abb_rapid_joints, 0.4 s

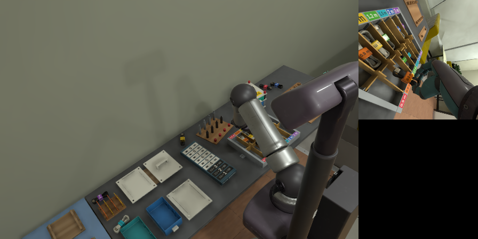R joints 16 64 -16 88 -46 46 97, 413 -336 109, -44 -2 -90, -2 -100 3, 22, tips 15 29 124, 23 66 125, 6 66 125, -10 42 56, -22 42 51. Torso joints 826. Base. Camera -216 603 1298, 63 -41 -66, -63 -77 -12
MoveAbsJ [15.6,63.8,-15.7,88.1,-46.2,45.9,97.5], vmax, fine, tool0;
g_MoveTo 22.2;
Set_thumb [15.0,29.1,123.9];
Set_index [23.3,66.5,125.2];
Set_middle [5.8,66.2,124.7];
Set_ring [-10.4,42.3,56.1];
Set_little [-21.9,41.7,50.6];
Set_torso [826.0];
Set_base [0.0,0.0,0.0];

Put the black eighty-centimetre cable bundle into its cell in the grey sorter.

MoveAbsJ [15.7,64.7,-15.7,87.4,-45.9,45.9,97.7], vmax, fine, tool0;
g_MoveTo 7.3;
Set_thumb [18.0,55.1,114.7];
Set_index [21.7,53.0,121.2];
Set_middle [5.5,53.2,119.7];
Set_ring [-10.6,42.5,55.9];
Set_little [-21.5,41.7,50.5];
Set_base [0.0,-0.1,0.0];
